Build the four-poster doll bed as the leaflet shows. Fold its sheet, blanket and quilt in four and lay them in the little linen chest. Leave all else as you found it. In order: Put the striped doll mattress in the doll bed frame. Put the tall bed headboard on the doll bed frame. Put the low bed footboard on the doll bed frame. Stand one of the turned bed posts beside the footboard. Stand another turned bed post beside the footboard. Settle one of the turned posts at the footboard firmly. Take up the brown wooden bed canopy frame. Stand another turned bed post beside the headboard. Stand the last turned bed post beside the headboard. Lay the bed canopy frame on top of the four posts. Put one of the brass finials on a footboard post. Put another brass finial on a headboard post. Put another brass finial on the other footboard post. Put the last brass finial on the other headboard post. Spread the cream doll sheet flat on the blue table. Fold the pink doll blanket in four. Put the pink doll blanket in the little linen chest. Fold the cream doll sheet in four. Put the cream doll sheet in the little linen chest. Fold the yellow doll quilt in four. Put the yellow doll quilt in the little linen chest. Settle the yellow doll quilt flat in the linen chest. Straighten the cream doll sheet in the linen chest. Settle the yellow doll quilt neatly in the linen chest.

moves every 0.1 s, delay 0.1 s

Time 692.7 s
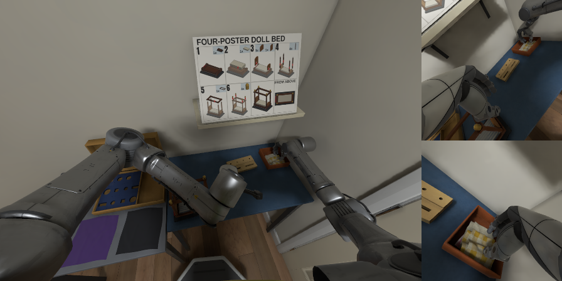C546 R608683391504600498483503598033t515526634i525575636m507575635r489544571e607627280 L519641320500600500486500401032t515473634i525425635m507425635r489457572e431586324 E496545

hold
R499499499
hold
R499499498499500500500t500499500i500501500
R496499499497500500500t499496500i500504500m500504501
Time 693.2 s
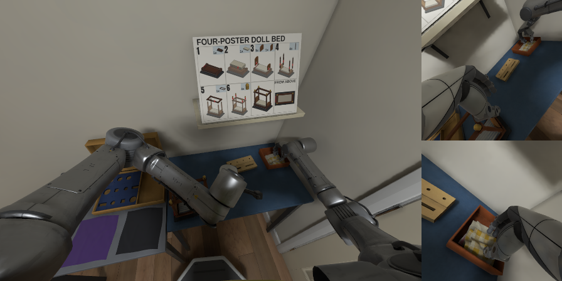C546 R608683390504600498482503598033t515526634i525575636m507575635r489544571e607627280 L519641320500600500486500401032t515473634i525425635m507425635r489457572e431586324 E496545

R493499501494501500500t500499500i500501500m500501501
R493500503491501500500t500497500i500503500m500503500
R496502505490501499500t500500499i501500500m500500499
R498504505489500498500t499497500i500504500m500503500
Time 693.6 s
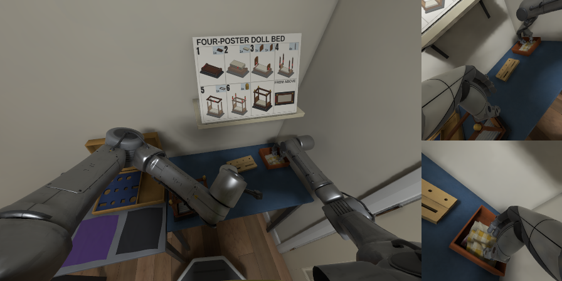C546 R606684391504599488483512598039t514523634i525578636m507578635r489544571e605624286 L519641320500600500486500401032t515473634i525425635m507425635r489457572e431586324 E496545

R498505503489500498500t500499500i500501500m500501500
R499505502489500497500t499496500i500504500m500504500
R499505501489500497500t500499500i500500499m500501500
R498505501491500498500t499497500i500503500m500503500
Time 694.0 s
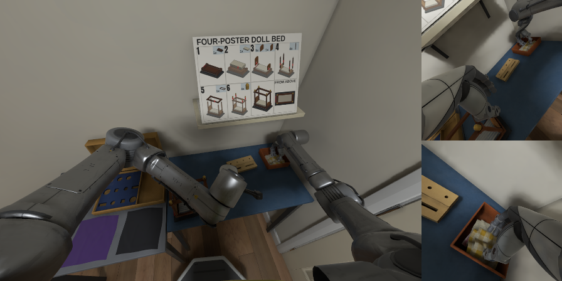C546 R606687392507596473484528595044t514521634i526581636m507581635r489544571e600619297 L519641320500600500486500401032t515473634i525425635m507425635r489457572e431586324 E496545

R498504500494500499500t500499500i500501500m500501500
R499503499497500499500t499496500i500504500m500504500
R500502498t500499500i500501500m500501500
R499501498502500500500t500497500i500503500m500502500
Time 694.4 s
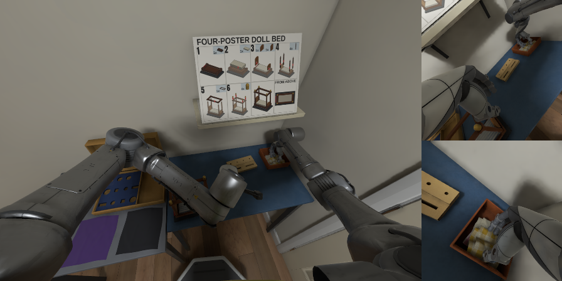C546 R606689392508593465485536592050t513518634i526584635m507584635r489544571e598616301 L519641320500600500486500401032t515473634i525425635m507425635r489457572e432586324 E496545

R499500499
R499500500502500500500
Rm500501500
hold
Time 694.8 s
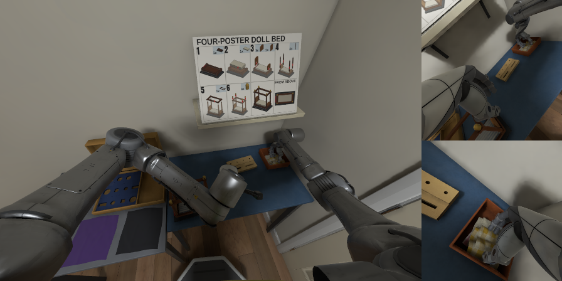C546 R606690392508594467484534593053t513516634i526586635m507585635r489544571e598617300 L519641320500600500486500401032t515473634i525425635m507425635r489457572e431586324 E496545

R499498498
hold
Rt500501500i500499500m500499500
R499499499502500500500t500503500
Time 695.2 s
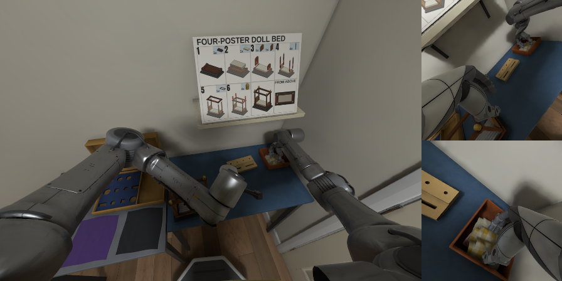C546 R606690392508594467485534593053t513516634i526586635m507586635r489544571e598617300 L519641320500600500486500401032t515473634i525425635m507425635r489457572e431586324 E496545

R499500500503500500500t500505500i500498500m500498500r500500497
R500500499504500500500t500502500i500498500m500498500r500499500
R500500499506500501500t500501500i500499500m500499500r500500501
R499501499508500501500t500504500i500498500m500498500r500500499
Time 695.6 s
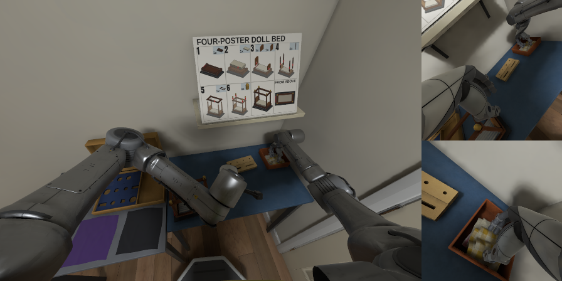C546 R606690393508595471484530594048t513519634i526584635m507583635r489543571e599619297 L519641320500600500486500401032t515473634i525425635m507425635r489457572e431586324 E496545

R499502499509500502500t500502500i500498500m500498500r500501500
R499501498510500502500t501503500i500495500m500495500
R500501497511500502500i500499500m500499500r500500501
R499502497511500502500t500504500i500498500m500498500r500500498
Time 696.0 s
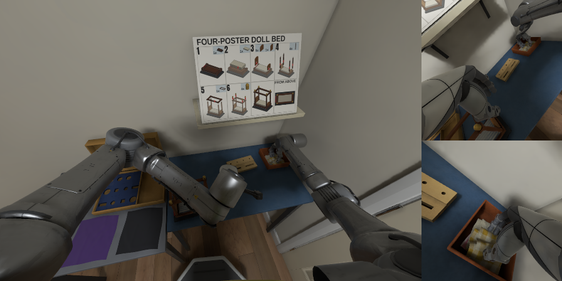C546 R606691393506599484484517597041t514522634i526580635m507580635r489544571e602624290 L519641320500600500486500401032t515473634i525425635m507425635r489457572e431586324 E496545

R499501498510500502500t500505500r500500497
R499501498510500502500i500498500m500498500r500500497
R499501498509499502500t500503500i500497500m500498500r500500497
R500501497506500501500t500503499m500497499r500501498
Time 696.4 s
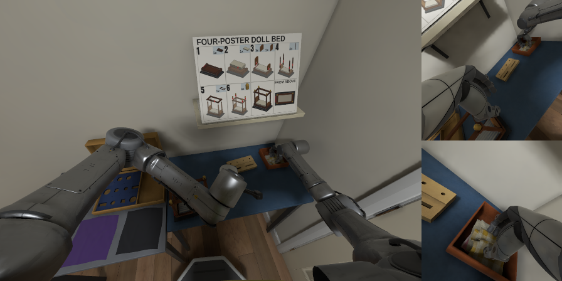C546 R606693394503600498483502599035t515527634i526578635m507578635r489544568e603628283 L519641320500600500486500401032t515473634i525425635m507425635r489457572e431586324 E496545

Ri500498500m500498500
Rt500501500
Rr500500501
hold
Ri500499500m500499500r500499502
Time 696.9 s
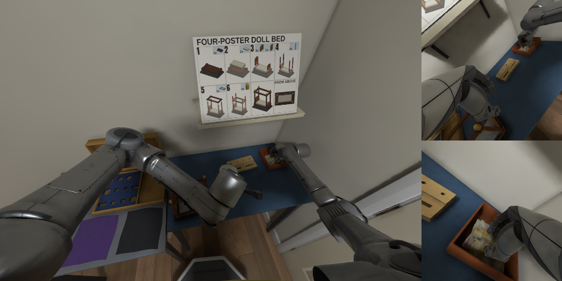C546 R606693393502600502484499599032t515528634i526576635m507576635r489545567e603628282 L519641320500600500486500401032t515473634i525425635m507425635r489457572e431586324 E496545

R499499499502499500500
R499499498507499501500t500499500r500499502
R499498496513499503500t500498500r500500503
R499497495516499503500t500498500i500501500m500501500r500500503
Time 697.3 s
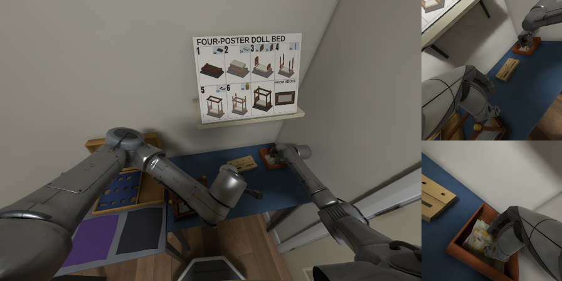C546 R606692393501599510482490598032t515527634i526575635m507575635r489543570e604630278 L519641320500600500486500401032t515473634i525425635m507425635r489457572e432586324 E496545

R500498494515499503500t500501500i500498500m500498500
R500499495511500502500t500503500r500500499
R500500495506500501500t500504500r500500497
R499501497500500500500t500499500r500500499
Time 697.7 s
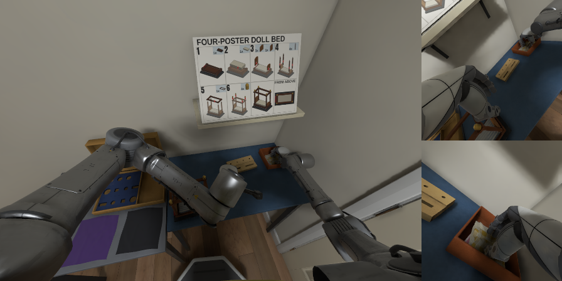C546 R606692393498597525482475595027t515530634i526573635m507573635r489544570e604634271 L519641320500600500486500401032t515473634i525425635m507425635r489457572e431586325 E496545

R499502498495500499500t500501500i500497500m500497500r500500502
R498502500489500498500t500501500i500498500m500498500r500500501
R498502501486500497500t500502500r500500498
R498502502485501497500t500501500i500499500m500499500r500500497
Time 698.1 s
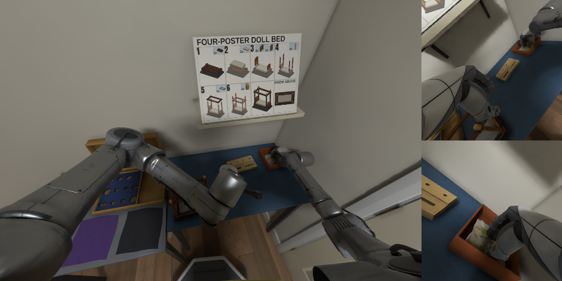C546 R606693392500599513482487598022t516533633i526571635m507571635r489544570e604631276 L519641320500600500486500401032t515473634i525425635m507425635r489457572e431586325 E496545

R498501502488501498500r500500497
R499500500493500499500t500501500i500498499r500501498
Rm500499499r500501498
Ri500499500
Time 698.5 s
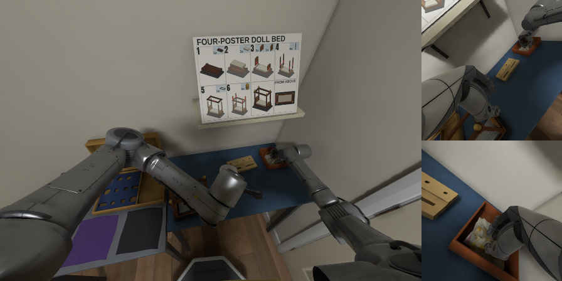C546 R606693392502600501482499598019t516535633i525569635m507570635r489544566e604628281 L519641320500600500486500401032t515473634i525425635m507425635r489457572e432586324 E496545

Rm500499500
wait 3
R499501499
hold
Rt499499500r500500501
hold
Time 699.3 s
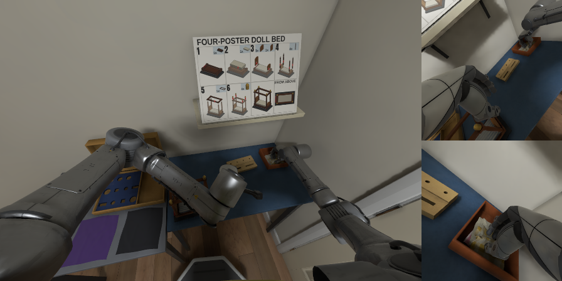C546 R606693392502600501482499598018t516535633i526569635m507569635r489545567e604628281 L519641320500600500486500401032t515473634i525425635m507425635r489457572e431586325 E496545

hold
R498501499
hold
R499501499
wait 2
R499501499
R498501500
R498501501t499497501i500502500m500502500r500499502
R498502501t499495501i500503500m500503500r500499504
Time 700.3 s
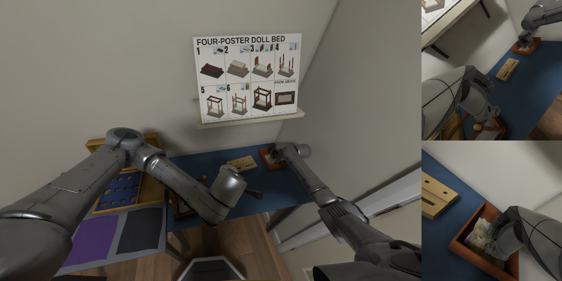C546 R606693393502600501482499598020t516533633i525569635m507569635r489544567e603628282 L519641320500600500486500401032t515473634i525425635m507425635r489457572e432586325 E496545

R499502501t499493501i500506501m500505501r500499504
R499502501499500500500t499495501i500504501
R499502501t499492501i500507501m500506501
R499502501t499494501i501504501m500504501
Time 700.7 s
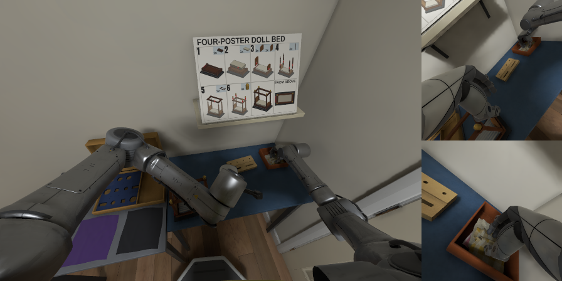C546 R606693394502600500482500598027t515529634i525573635m507574635r489543571e603628284 L519641320500600500486500401032t515473634i525425635m507425635r489457572e432586325 E496545

R499502501t498491500i501508500m500507500
R499502501t499491500i501507500m500506500
Rt499492501i500506500
Rt499494501m500503501
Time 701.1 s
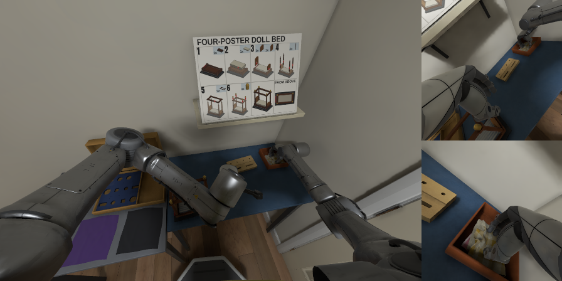C546 R606693395502600500482500598040t514523634i526578635m507579635r489543571e603627284 L519641320500600500486500401032t515473634i525425635m507425635r489457572e432586325 E496545

Rt500502500i499500500m500500501
Rt501508499i500496500m500497500r500501497
Rt501510498m500496499r500500497
Rt501509499i500496500r500500497
Rt500505500r500500497
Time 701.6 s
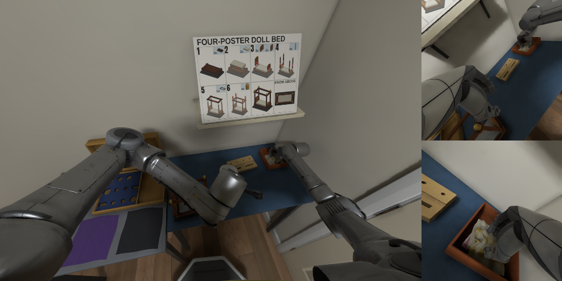C546 R606693395502600500482500598031t515529633i526576635m507577635r489544568e602627284 L519641320500600500486500401032t515473634i525425635m507425635r489457572e432586325 E496545

Rt499501500r500500497
Rr500501497
Rm500499501
Rt499499501r500501501
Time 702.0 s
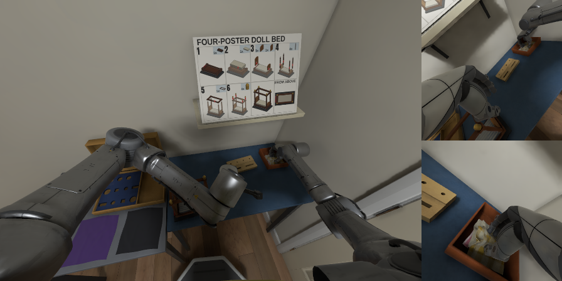C546 R606693395502600500482500598028t515531633i525575635m507576635r489545564e602627284 L519641320500600500486500401032t515473634i525425635m507425635r489457572e432586325 E496545

Rr500500502
Rr500499503
Ri500499500
Rm500499500
Rr500500501
Ri500499500
Rr500500501
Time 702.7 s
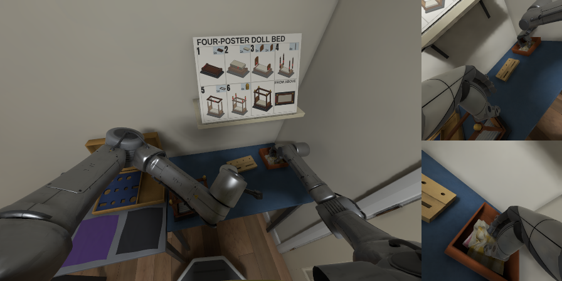C546 R606693395502600500482500598028t515530634i525574635m507575635r489544569e602627284 L519641320500600500486500401032t515473634i525425635m507425635r489457572e432586325 E496545

Rr500500501
hold
Rr500500501
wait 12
R499499499
hold
hold
hold
hold
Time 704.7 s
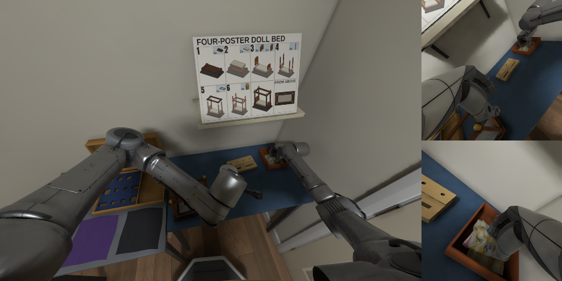C546 R606693395502600500482500598028t515530634i525573635m507575635r489544570e602627284 L519641320500600500486500401032t515473634i525425635m507425635r489457572e431586324 E496545

R499498499
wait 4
R499500498t500499500
R500502498t499496500i500503500m500502500r500500501
R500502498t499494500i500505500m500504500r500500502
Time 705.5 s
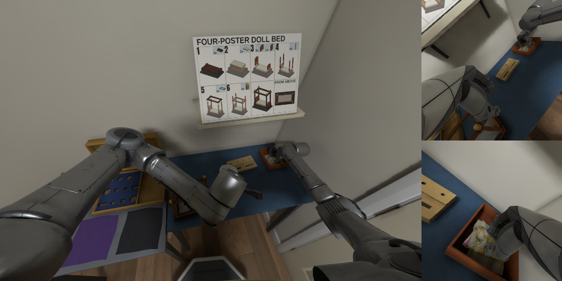C546 R606693395502600500482500598029t515529634i525574635m507575635r489544570e602627284 L519641320500600500486500401032t515473634i525425635m507425635r489457572e431586324 E496545

Rt499493500i500505500m500504500
Rt499494500i500504500m500504500
R499501499m500502500
Rt499495500i501504500m500503500
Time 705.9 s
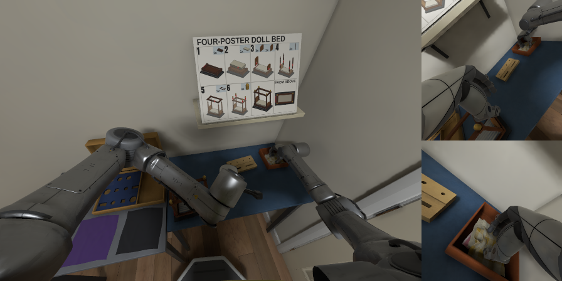C546 R606693395502600500482500598039t514523634i525578635m507579635r489544572e602627284 L519641320500600500486500401032t515473634i525425635m507425635r489457572e431586325 E496545

R499501500m500503501
Rt499494501i501506501m500505501
Rt499494501i500505501
R499501499t499493501i500507501m500506501
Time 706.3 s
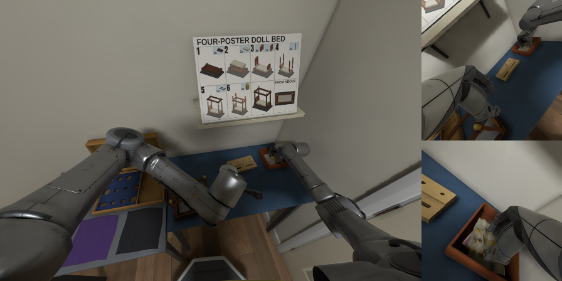C546 R606693395502600501482500598046t513519634i526581635m507582635r489544572e602627284 L519641320500600500486500401032t515473634i525425635m507425635r489457572e432586325 E496545

R499501500t499495500
Ri500505500
Rt500502500
Rt500505500i500499500m501500500
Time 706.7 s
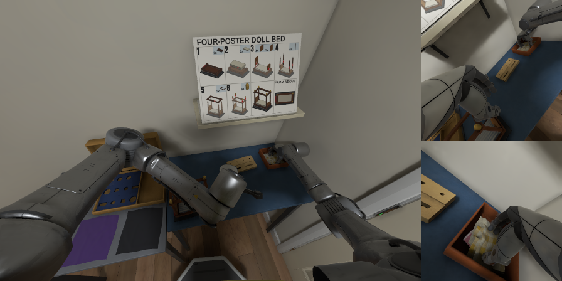C546 R606693395502600501482500598054t513515634i525585635m507585635r489544572e602627285 L519641320500600500486500401032t515473634i525425635m507425635r489457572e432586325 E496545

Rt501509499i500495500m500497500r500500498
Rt501510498i500494499m500496499r500500497
Rt500507499m500496500r500500497
Rt500503500i500496500m500497500r500500497
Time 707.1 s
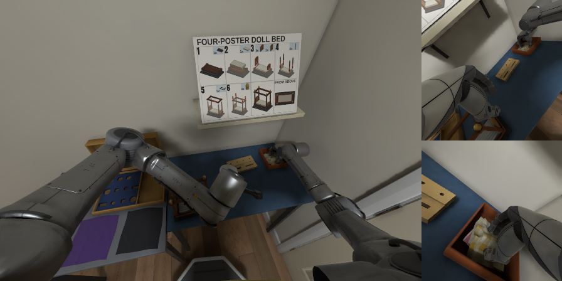C546 R606694395502600501482499598040t514525633i526580635m507581634r489544569e602627284 L519641320500600500486500401032t515473634i525425635m507425635r489457572e431586324 E496545

Rt499500500r500500497
Rr500500497
R499500498i500498500m500499500r500501498
R499497499500501499500t499499500i500499500r500500501
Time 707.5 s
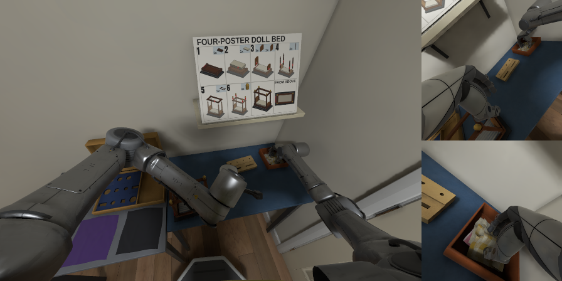C546 R606693395502600501482499598038t514524633i526579635m507579635r489544565e602627284 L519641320500600500486500401032t515473634i525425635m507425635r489457572e431586324 E496545

R499494499t499497501i500501500m500501501r500499505
R499491499t499497501i500502500m500502501r500499506
R500489499501500500500i500501500m500501500
R499488498502500500500
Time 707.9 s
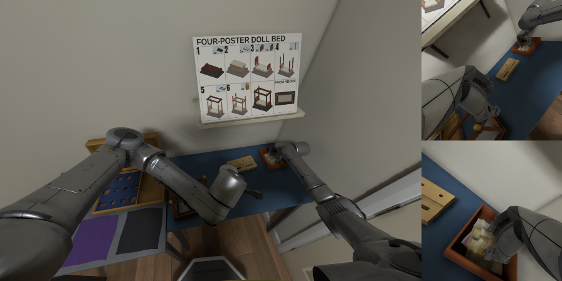C546 R606691395503600501483499599043t514521634i526580635m507580635r489543571e603627283 L519641320500600500486500401032t515473634i525425635m507425635r489457572e431586324 E496545

R498488497503500500500t501503500i500498500m500497500
R497488496504500501500i500499500m500499500
R497490494505500501500t500501500
R496493493506500501500t501503500i500497500m500497500
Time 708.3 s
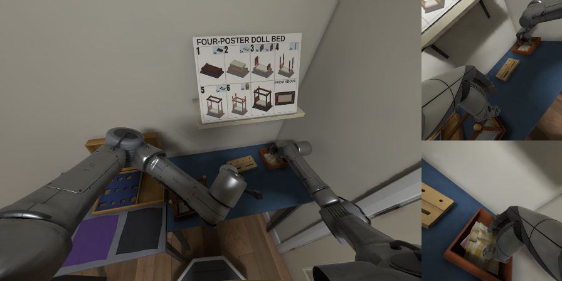C546 R605687394502600507483494598039t514524634i526579635m507579635r489543571e604629279 L519641320500600500486500401032t515473634i525425635m507425635r489457572e431586324 E496545

R496496492506500501500t501505500i500494500m500494500
R497497492506500502500i500491500m500491500
R498498493506500501500t501505500i500495500m500495500
R499498496t501504500i500496500m500496500
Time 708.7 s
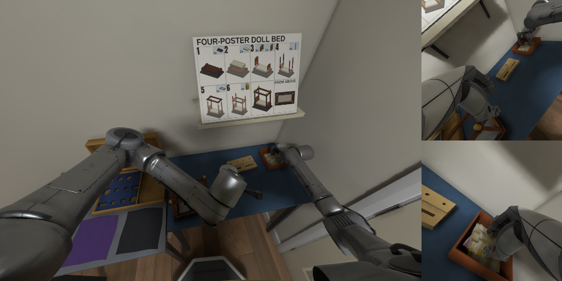C546 R604686392500599515483485597026t515529634i526571635m507571635r489543571e605632273 L519641320500600500486500401032t515473634i525425635m507425635r489457572e431586324 E496545

Rt500501500i500499500m500499500
Rt500503499i500497499m500498499r500500499
R499499499t500501500i500499500m500499500r500500501
R499497499i500501500m500501500r500500501 L499498498t500502500i500498500m500498500
R499491498499499500500 L499495496t499504500i500496500m500496500
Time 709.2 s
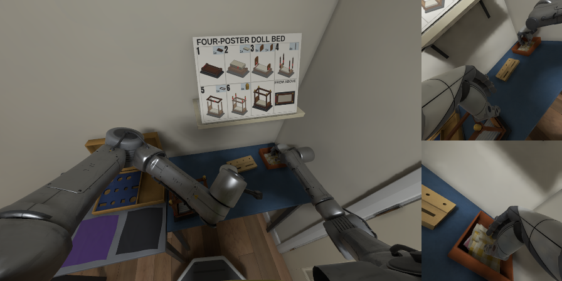C546 R604686392501599516483484597021t515532634i526569635m507569635r489543572e605632272 L519641320500600500486500401033t515474634i525424635m507424635r489457572e431586324 E496545

R500485497498499501500t500498500i500503500m500503500 L500492495t500502500i500499500m500499500
R500479496496500501500r500500499 L500491494t499504500i500497500m500497500
R499478494496500500500t500498500i500502500m500502500 L500490494t500502500i500498500m500498500
R498480488496500500500t499495500i500505500m500505500 L500490494t499505500i500495500m500495500
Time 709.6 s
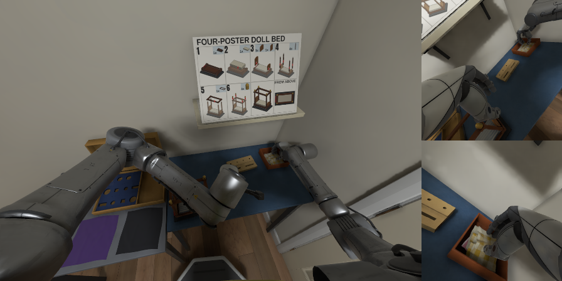C546 R604679390500599512483488598026t515530634i526572635m507572635r489543571e608630272 L519638318500600500486500401041t514478634i525421635m507420635r489457572e432585325 E496545

R498485481496500500500t500497500i500502500m500502500 L500490495t500502500i500499500m500499500
R498489476496500500500t499495500i500504500m500504500 L500490494t499504500i500496500m500496500
R498491475496499500500t500498500i500502500m500501500 L501490493t500502500i500499500m500499500e504493503
R498492476496500500500t499496500i500505500m500505500 L500491494t499505500i500495500m500495500e505489504
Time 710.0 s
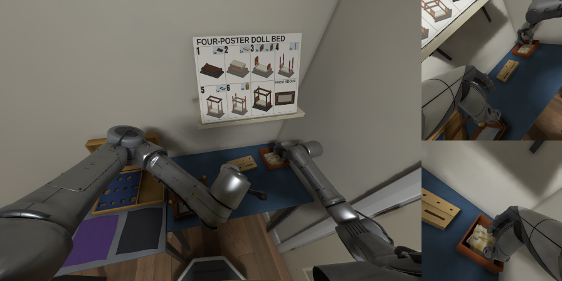C546 R603674382500600507483493598035t514525634i526576635m507576635r489543571e612630266 L519634316500600500486500401048t513482634i525417635m507417635r489457572e434584325 E496545

R498492476496500500500t500498500i500502500m500502500 L500491494t500501500i500499500m500499500e505485505
R498493476496500500500t499496500i500504500m500505500 L500491495t499504500i500496500m500496500e505484505
R498492476496500500500t500498500i500501500m500501500 L500490494t500501500i500498500m500499500e505483505
R498492475t499495500i500504500m500504500 L500490494t499505500i500495500m500495500e505485504
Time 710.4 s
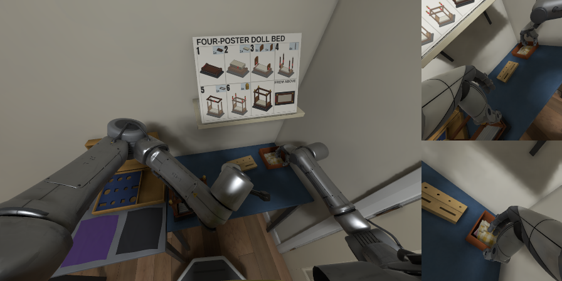C546 R603671372500600501483499599043t514521634i526580635m507581635r489543571e615630260 L520630315500600500486500401055t513485634i526413635m507413635r489457572e436578327 E496545

R497491476t500498500i500502500m500501500 L500490494t500501500i500499500m500499500e505483504
R497492475t499496500i500505500m500504500 L500490494t499504500i500496500m500496500e505483504
R497492475t500499500i500502500m500502500 L500491494t500502500i500498500m500498500e505482504
R497491475t499496500i500504500m500505500 L500491494t499505500i500495500m500495500e505482504
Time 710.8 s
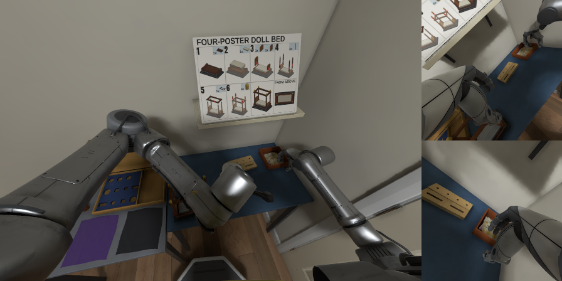C546 R602668362500600501483499599050t513518634i526584635m507584635r489543571e617630251 L520627313500600500486500401063t512489634i526409635m507409635r489457572e438571329 E496545

R496491476t500498500i500501500m500501500 L500492495t499507500i500493500m500493500e505484503
R497492476t499495500i500504500m500504500 L499495497t499509500i500491500m500491500
R497492476t500498500i500501500m500501500 L499497498t498510499i500490500m500490500
R497491475t499496500i500504500m500504500 Lt498511499i500490500m500489500
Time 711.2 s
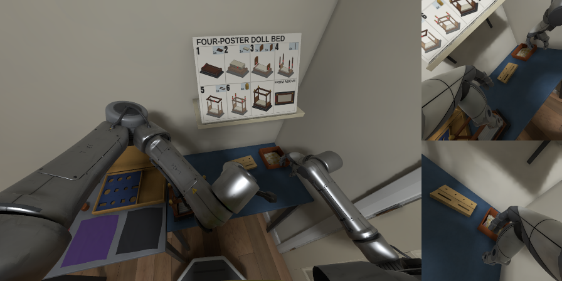C546 R601665353500600501483499599057t513514634i526587635m507588635r489543571e619630242 L520625312500600500486500401083t511498634i526399636m507399635r489457572e440567330 E496545

R496492477t500499500i500502500m500502500 Lt498511499i500490500m500489500
R497493480t499496500i500505500m500505500 Lt499508499i500495500m500492500
R498495485t499493499i500507500m500507500 Li500497500
R499497491t498490499i500509500m500509500 Li500499500
